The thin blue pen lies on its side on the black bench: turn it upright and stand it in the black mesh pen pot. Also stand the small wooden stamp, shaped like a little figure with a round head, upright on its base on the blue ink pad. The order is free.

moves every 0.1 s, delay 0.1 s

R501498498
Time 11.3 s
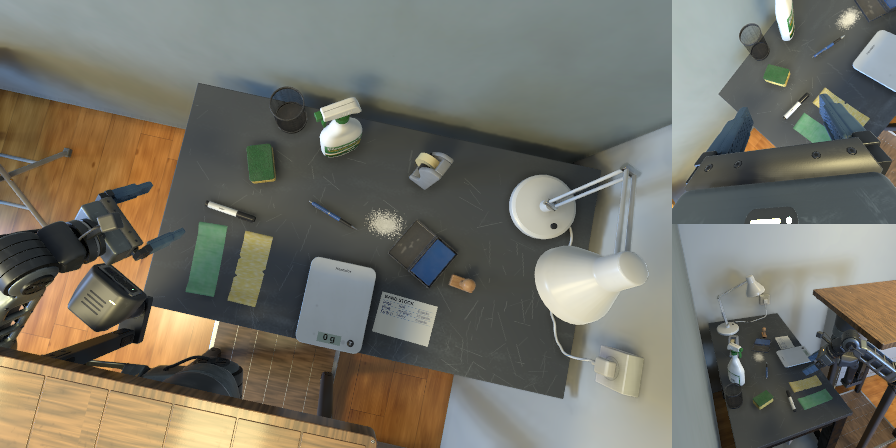C585 R419678271549576542558507419094e339682193

R501497498
R501493499e500494500
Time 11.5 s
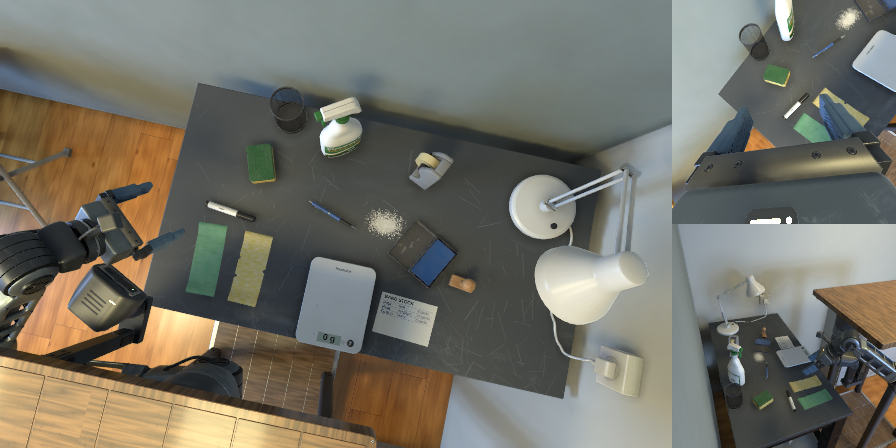C585 R419677271549577542558507419094e339682193

R501487499e500488500
R501482498e500484500
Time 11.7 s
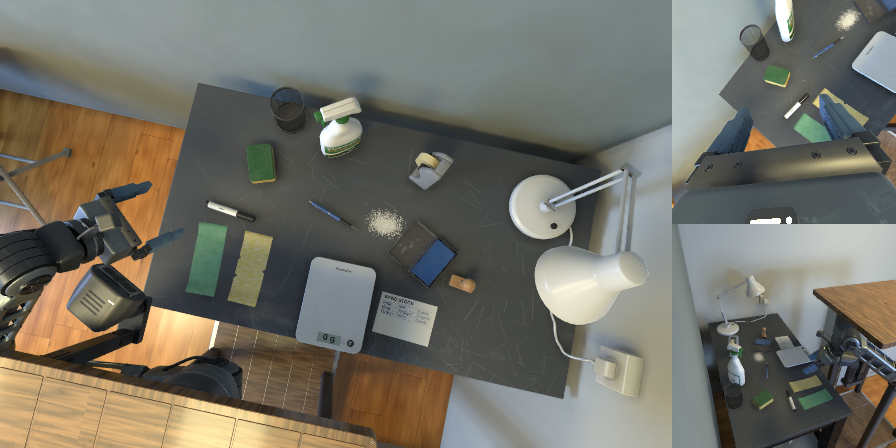C585 R419676271549577542558507419094e339681193

R501478498e500481500
R501476498e500479501
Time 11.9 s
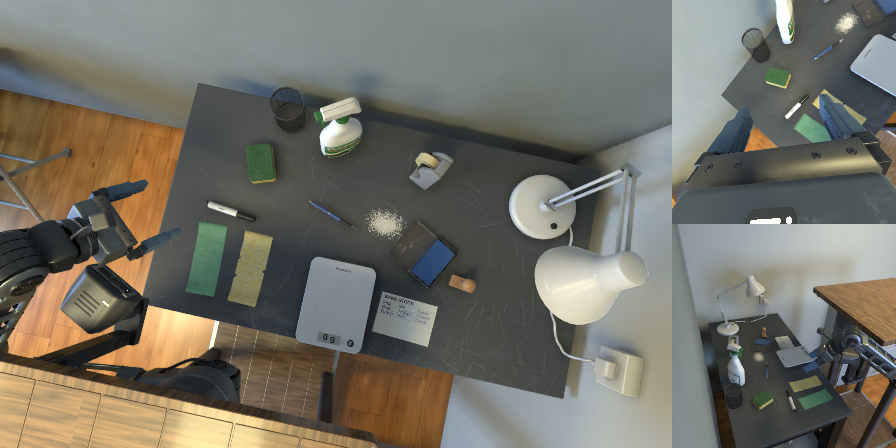C585 R419672271549577542558507419094e339677193

R501475499e500478501
R500476499e500479500
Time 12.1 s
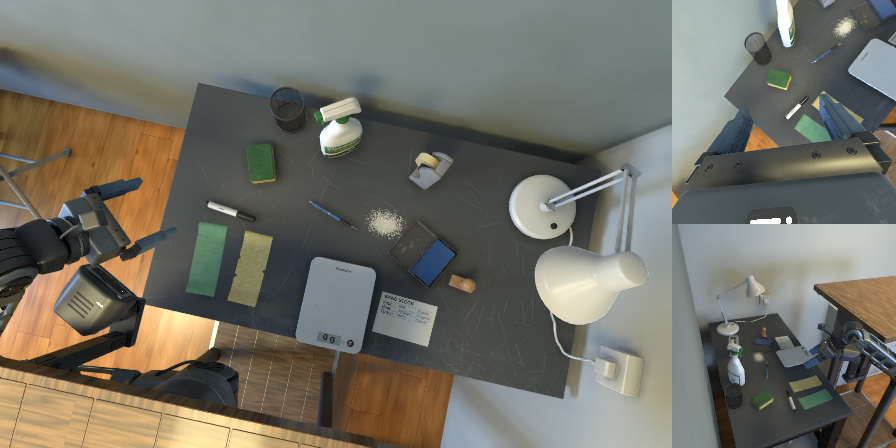C585 R419667271549577542558507419094e339673193

R501481498e500483500
R501483498e500484500
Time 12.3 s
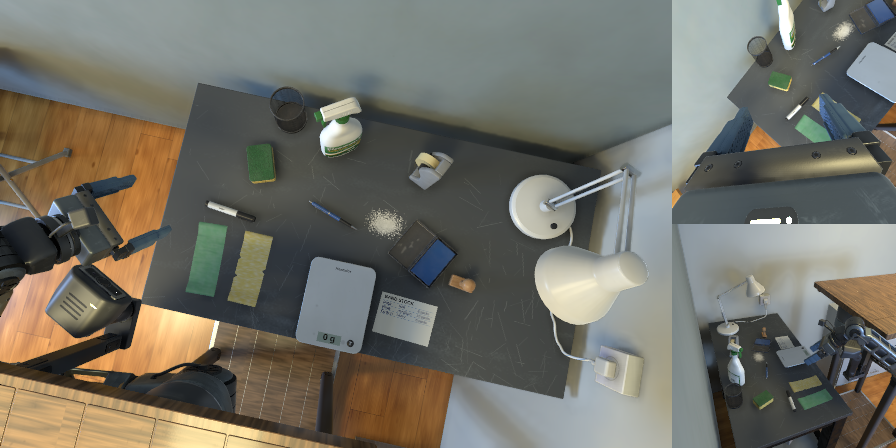C585 R419662271549576542558507419094e339668194

R501480499e499482499
R501478498e500479499
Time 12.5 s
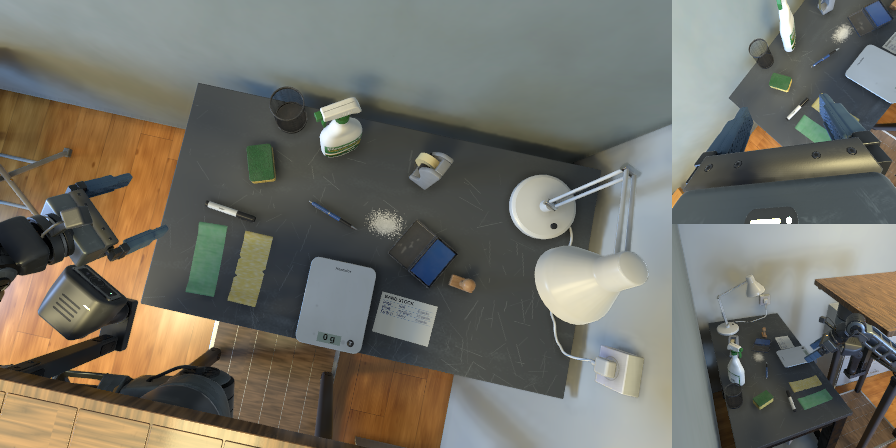C585 R419658271549577542558507419094e339664194

R501479498e500481500
R501480498e500482500
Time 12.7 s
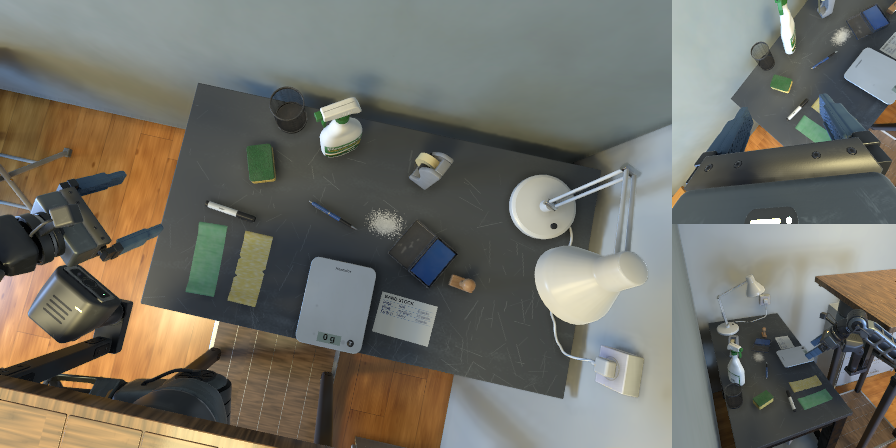C585 R419654271549577542558507419094e339660193

R501480499e500482501
R501481498e500482500
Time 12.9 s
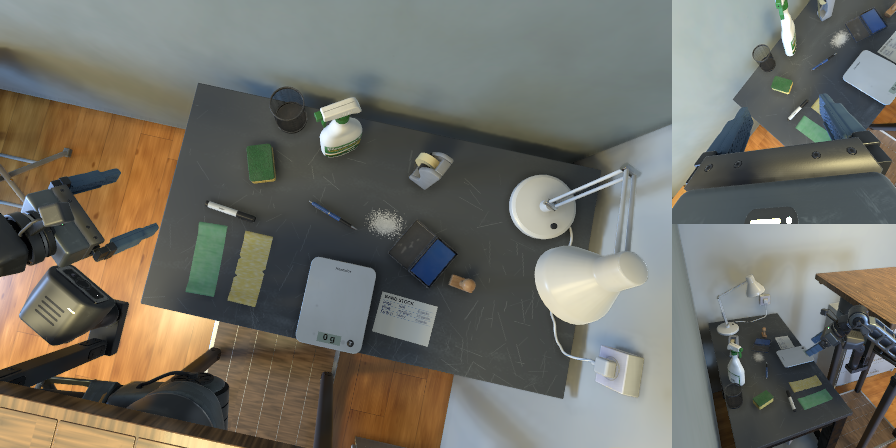C585 R419650271549577542558507419094e339656193

R501478498e500480500
R501477498e500479500
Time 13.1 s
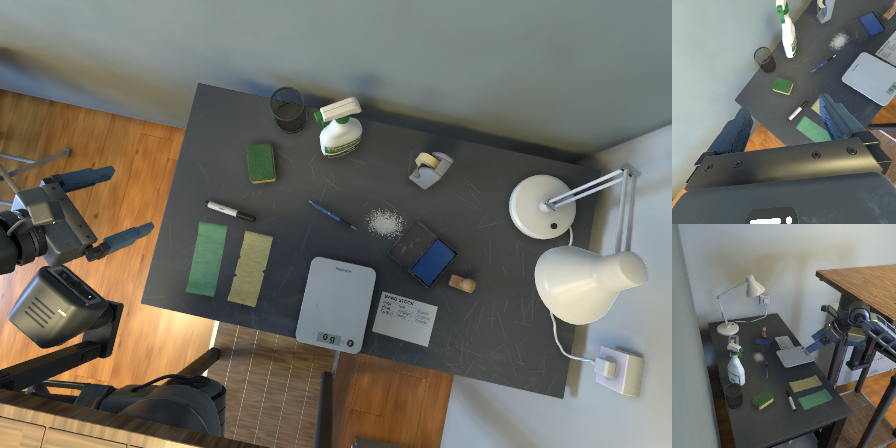C585 R419646271549577542558507419094e339652194

R501478499e500479500
R501479499e500480500
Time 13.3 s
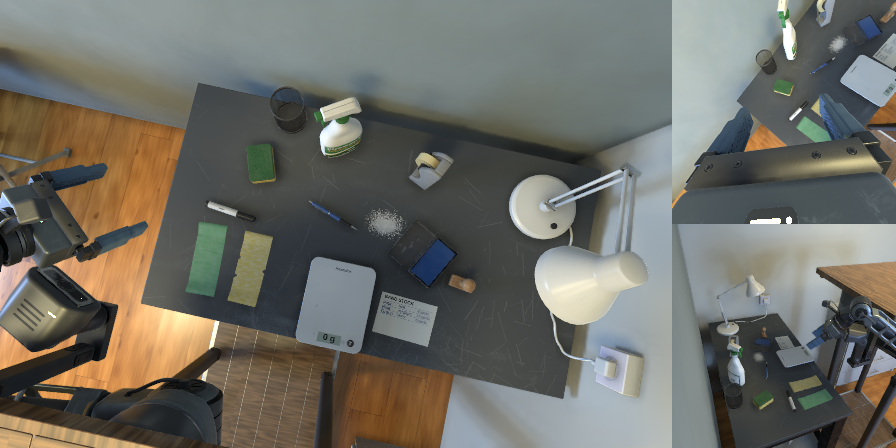C585 R419641271549577542558507419094e339647194

R501479498e500480499
R501478498e500481500
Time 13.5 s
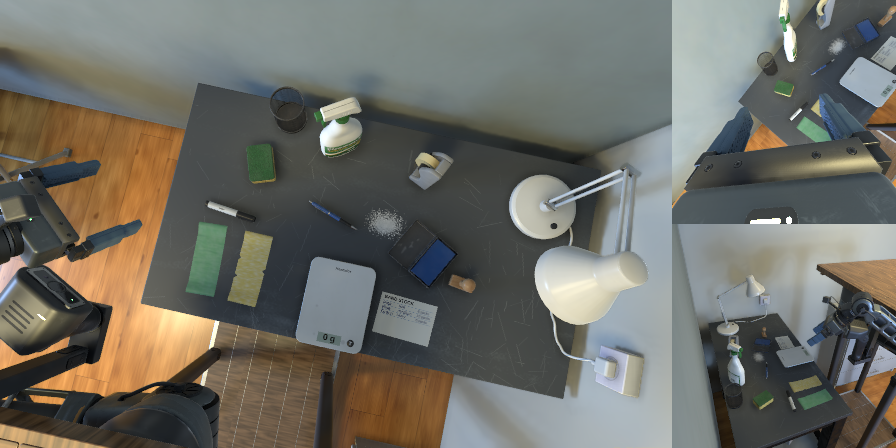C585 R419637271549577542558507419094e339643194

R501481498e499483499
R501483498e499483499
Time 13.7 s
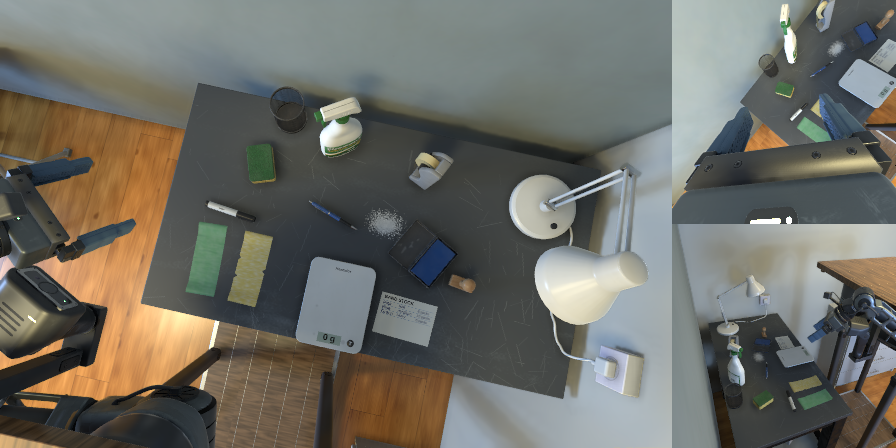C585 R419633271549576542558507419094e339638193

R501485498e499485499
R501489498e500490500
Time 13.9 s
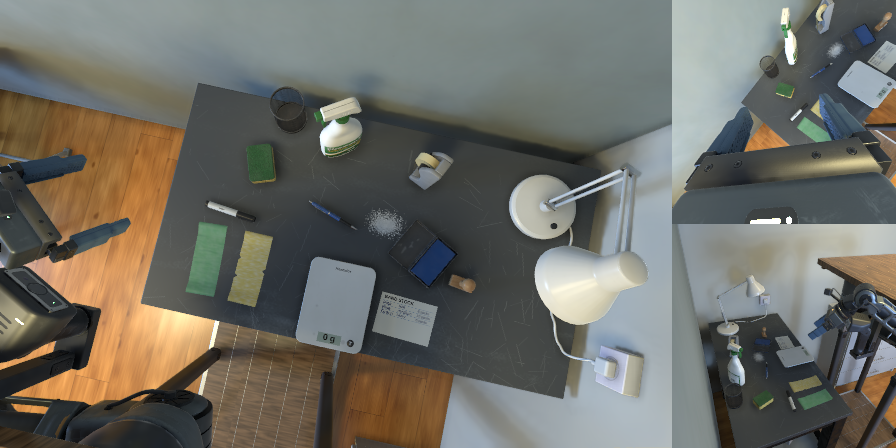C585 R419629271549577542558507419094e339635193

R501494498
hold
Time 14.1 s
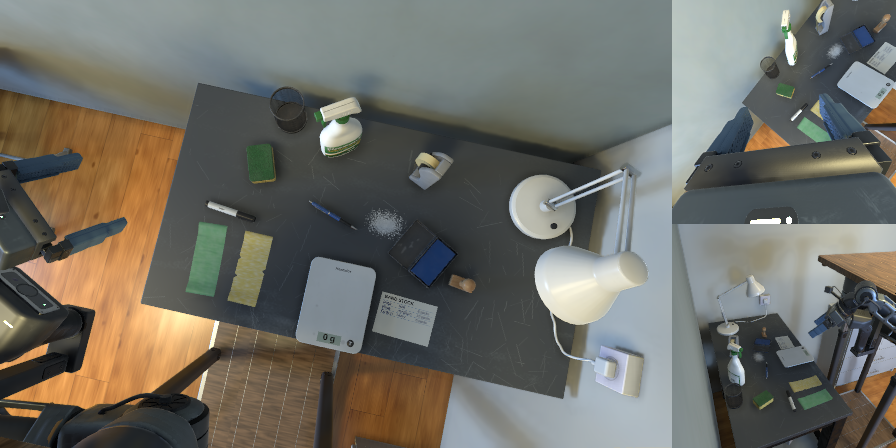C585 R419628271549577542558507419094e339632193

hold
hold
R498502501500502500460
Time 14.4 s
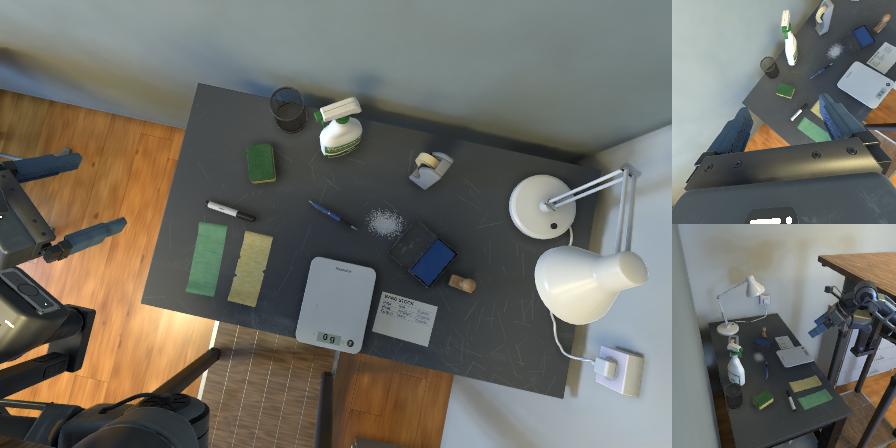C585 R419628271549577542558507419094e339632193

R493508503500505500460
R486519507500509499460
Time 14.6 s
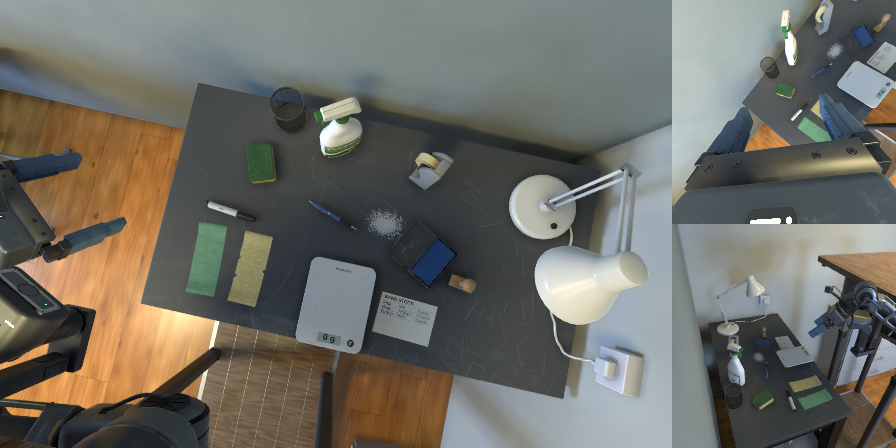C585 R418628272550577541557507418094e339633193

R481528509500513499460
R478537511500516499460
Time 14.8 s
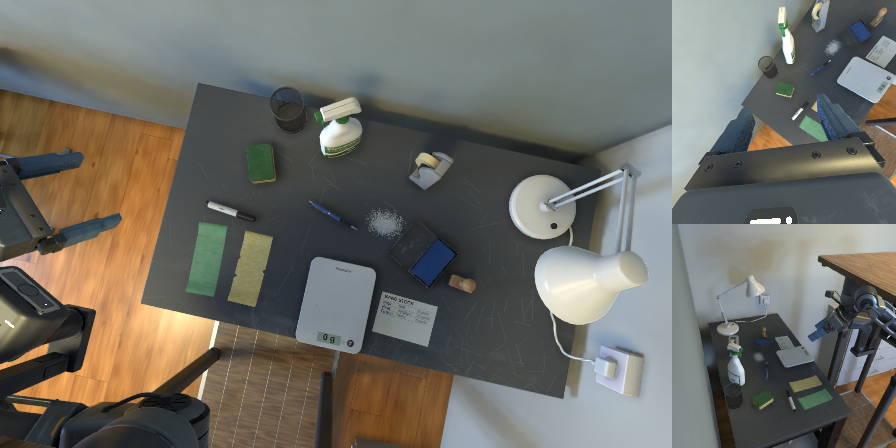C585 R415632273553576538552507415083e339639194

R478542511501517500462
R480545509502517501500
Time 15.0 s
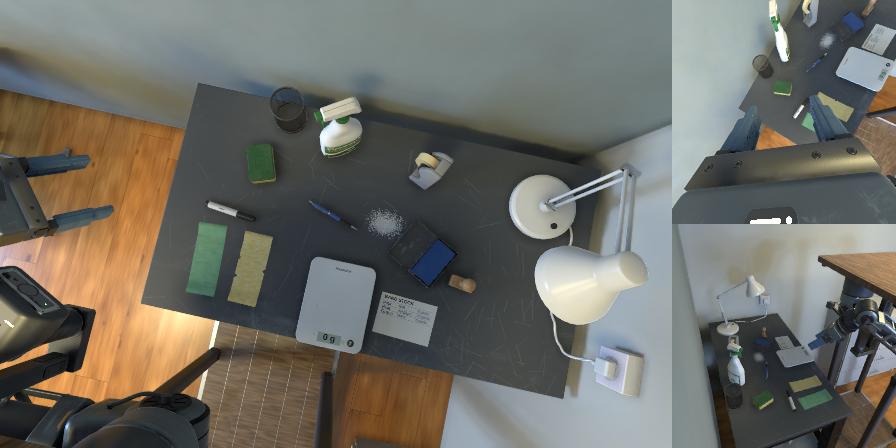C585 R410640276558576531541506409065e340649196

R482547506502516502500
R487550504502515502500
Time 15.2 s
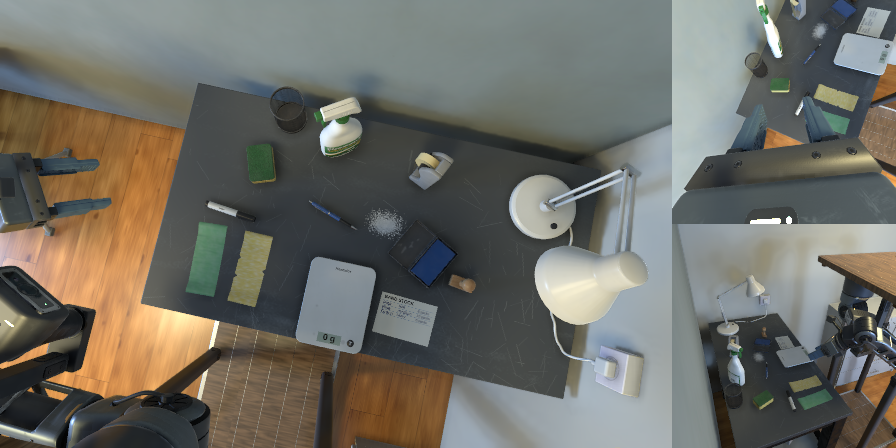C585 R405651278561575525529508405047e342658198

R493551502503514503500
R500551499503513504500
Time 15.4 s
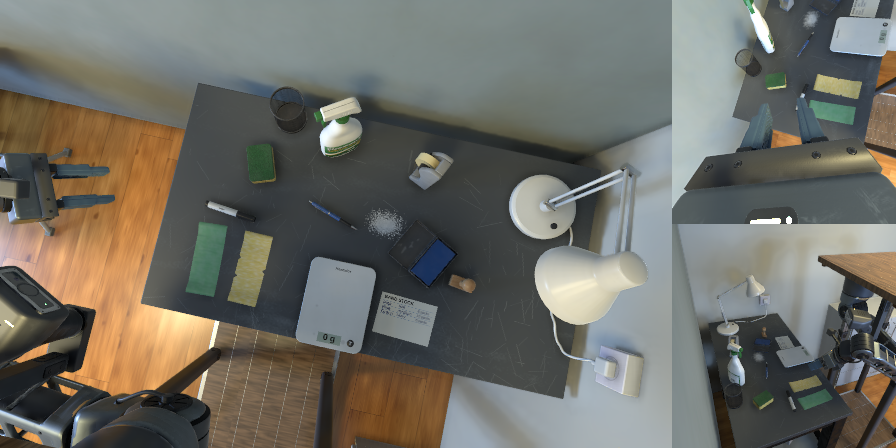C585 R402662280563575518518509402036e344667198

R507550496504513505500
R515549495504512505500
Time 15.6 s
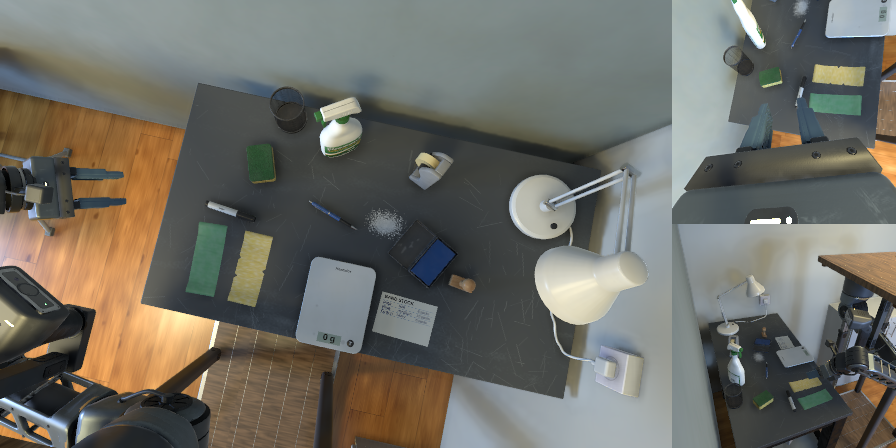C585 R402673280563577514508512401036e346674198

R522546493504511505500
R529542492505511506500
